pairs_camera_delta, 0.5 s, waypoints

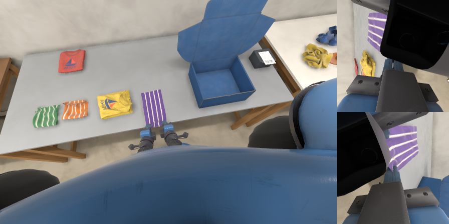R -24 68 818, -26 -44 86, -7 -88 -47, 3. L -118 89 809, -6 -48 88, 18 86 48, 8. Base. Camera 1594, 0 -40 -92

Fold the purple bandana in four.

R: position x=-1 y=-13 z=-17 rotation rx=-5.4 ry=+1.1 rz=-1.0 grip=+1 | L: position x=-1 y=-12 z=-17 rotation rx=-4.9 ry=+0.7 rz=+0.3 grip=-5
